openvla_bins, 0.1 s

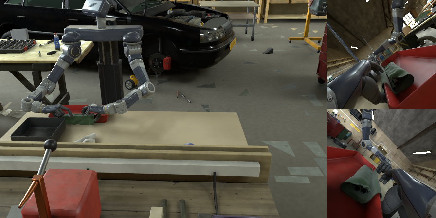R -598 58 1961, 62 74 25, 78 -57 -25, 60, tips 15 9 124, 24 84 125, 6 84 125, -10 40 66, -21 39 60. L -455 49 1969, -59 66 46, 78 62 10, 60, tips 15 -9 124, 24 -84 125, 6 -84 125, -10 -40 66, -22 -39 59. Base. Camera 1744, -1 -90 -43

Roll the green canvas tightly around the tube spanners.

129 128 128 128 128 128 159 128 128 128 128 128 128 128 128 128 128 128 128 128 128 128 127 129 129 128 128 128 161 128 128 128 128 128 128 128 128 128 128 128 128 128 128 128 128 128 128
